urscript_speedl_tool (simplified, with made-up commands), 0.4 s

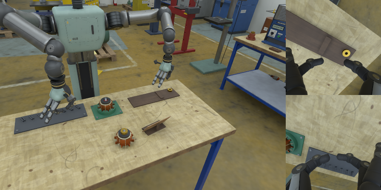R -355 615 715, -1 100 0, -62 0 -78, 15, tips 0 -17 129, 23 103 129, 0 15 130, -23 103 129. L 181 659 1123, -1 100 -1, 63 1 78, 48, tips 0 35 131, 23 -103 129, 0 -31 131, -23 -98 133. Base. Camera 771, 3 57 82, 100 -5 0

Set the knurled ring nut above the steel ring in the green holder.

right: speedl(in_tool([0.001, -0.001, 0.000, 0.00, 0.00, 0.00]), a=5)
right: rq_move(224)
right: set_thumb([0.000, 0.000, 0.000])
right: set_index([0.000, 0.000, 0.000])
right: set_middle([0.000, 0.000, 0.000])
right: set_ring([0.000, 0.000, 0.000])
left: speedl(in_tool([-0.056, 0.143, 0.132, 0.01, 0.01, -0.15]), a=5)
left: rq_move(172)
left: set_thumb([0.000, -0.008, -0.003])
left: set_index([0.000, 0.004, 0.002])
left: set_middle([0.000, 0.006, -0.002])
left: set_ring([0.000, 0.001, 0.003])
set_base([0.000, 0.000, 0.000])
